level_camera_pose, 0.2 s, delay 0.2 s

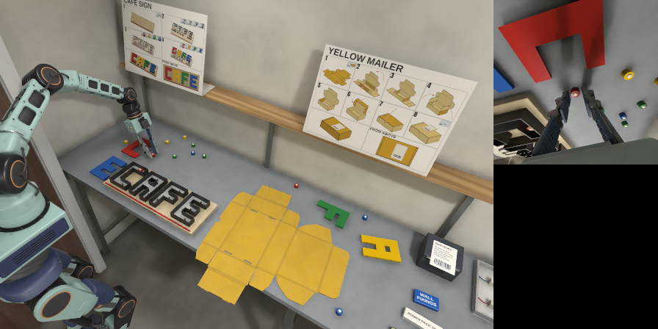R -397 954 1146, 30 93 -19, 52 1 85, 29. Base. Camera 1760, 3 66 75, 100 -5 0
R401739537530593481552501585029 B500500500

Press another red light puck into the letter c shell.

R401739536502600498552501586029
